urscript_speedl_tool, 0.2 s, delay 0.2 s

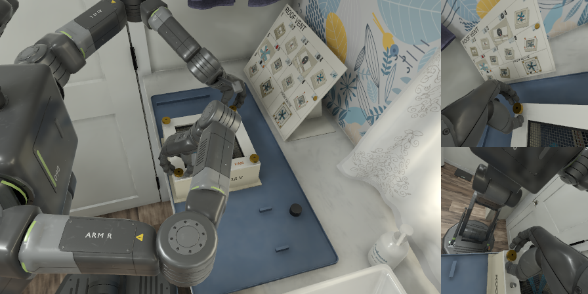R -96 708 566, 0 100 0, -96 0 27, 29, tips 15 25 124, 23 69 126, 6 69 125, -10 40 66, -21 39 60. L 49 708 825, 0 100 0, -68 0 -73, 30, tips 15 -24 124, 24 -69 125, 7 -69 125, -10 -40 66, -22 -39 60. Base. Camera 822, 1 74 68, 100 -2 0

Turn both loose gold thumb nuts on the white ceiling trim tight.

speedl(in_tool([0.002, 0.002, 0.000, 0.00, 0.00, 0.00]), a=5) # right
rq_move(201) # right
set_thumb([0.004, 0.022, 0.000]) # right
set_index([0.000, -0.032, 0.000]) # right
set_middle([0.000, -0.022, 0.000]) # right
set_ring([0.000, 0.000, 0.000]) # right
set_little([0.000, 0.000, 0.000]) # right
speedl(in_tool([0.001, -0.002, 0.001, 0.00, 0.00, 0.00]), a=5) # left
rq_move(195) # left
set_thumb([-0.001, -0.024, 0.000]) # left
set_index([0.000, 0.014, -0.003]) # left
set_middle([0.000, 0.026, 0.000]) # left
set_ring([0.000, 0.000, 0.000]) # left
set_little([0.000, 0.000, 0.000]) # left
set_base([0.000, 0.000, 0.00])
